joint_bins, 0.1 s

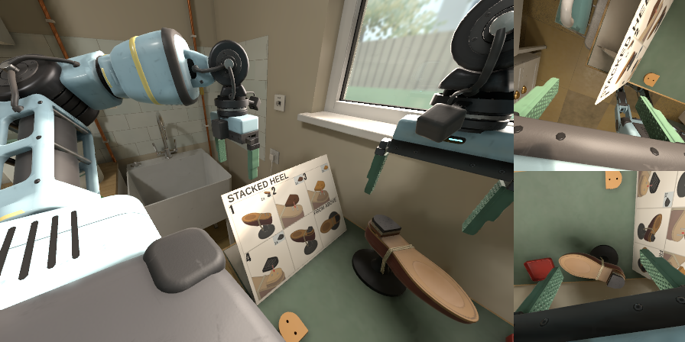R joints 126 0 -75 71 -73 110 -104, 430 46 1266, 0 0 -100, 0 100 0, 110. L joints 6 119 32 115 -54 96 -143, 335 371 1242, 0 0 -100, 0 -100 0, 110. Torso joints 490. Base. Head 46 30. Camera 113 66 1439, 60 63 -50, 72 -69 0

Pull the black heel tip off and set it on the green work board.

128 128 128 128 128 128 128 255 128 128 128 128 128 128 128 255 128 134 132 135 128 128
